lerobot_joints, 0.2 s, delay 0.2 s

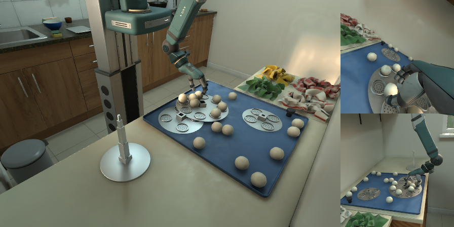R joints 6 65 141 -75 16, 414 -11 57, 23 14 -96, 93 -31 17, 47, tips 15 16 125, 21 77 125, 4 78 125. Torso joints 827. Base. Camera 701 -770 494, -40 70 -59, 85 52 3
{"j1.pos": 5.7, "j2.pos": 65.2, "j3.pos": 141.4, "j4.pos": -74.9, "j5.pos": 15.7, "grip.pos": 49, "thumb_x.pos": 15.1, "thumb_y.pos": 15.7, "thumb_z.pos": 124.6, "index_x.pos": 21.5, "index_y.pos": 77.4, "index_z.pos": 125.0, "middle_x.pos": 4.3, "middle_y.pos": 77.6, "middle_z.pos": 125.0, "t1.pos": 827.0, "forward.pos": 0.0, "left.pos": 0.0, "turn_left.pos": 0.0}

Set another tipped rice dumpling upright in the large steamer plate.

{"j1.pos": 5.9, "j2.pos": 68.5, "j3.pos": 138.7, "j4.pos": -75.5, "j5.pos": 15.6, "grip.pos": 36, "thumb_x.pos": 15.2, "thumb_y.pos": 18.9, "thumb_z.pos": 124.6, "index_x.pos": 20.7, "index_y.pos": 69.6, "index_z.pos": 126.0, "middle_x.pos": 4.3, "middle_y.pos": 69.7, "middle_z.pos": 126.0, "t1.pos": 827.0, "forward.pos": 0.0, "left.pos": 0.0, "turn_left.pos": 0.0}
